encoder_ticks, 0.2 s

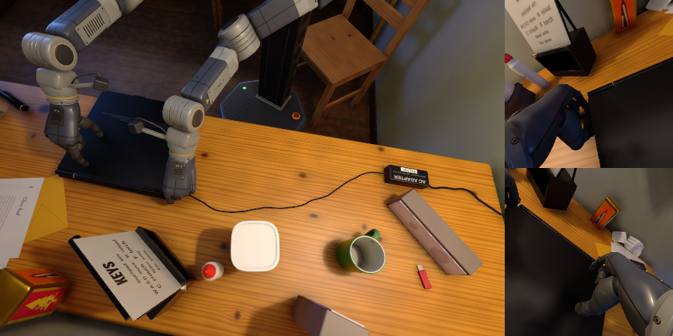R joints 11 75 -54 33 56 -58 -7, 743 -129 57, 0 0 -100, 93 37 0, 50, tips 14 3 125, 16 93 126, 6 44 74, -10 41 66, -21 39 60. L joints -35 64 61 51 -58 -56 27, 705 114 3, 8 -15 -99, -86 -50 0, 0, tips 14 -36 105, 19 -55 108, 6 -46 63, -11 -43 56, -22 -41 51. Torso joints 445. Base. Camera 766 380 631, -34 -19 -92, -55 84 3
2172,2900,1431,2428,2686,1383,1966,50,14,3,125,16,93,126,6,44,74,-10,41,66,-21,39,60,1648,2772,2739,2633,1383,1408,2359,0,14,-36,105,19,-55,108,6,-46,63,-11,-43,56,-22,-41,51,445,0,0,2048

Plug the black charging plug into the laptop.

2175,2897,1431,2431,2685,1385,1965,52,15,0,125,16,93,126,6,44,74,-10,41,65,-21,39,60,1648,2773,2736,2629,1381,1409,2363,0,20,-56,93,23,-36,94,6,-46,63,-10,-43,56,-22,-41,51,445,0,0,2048
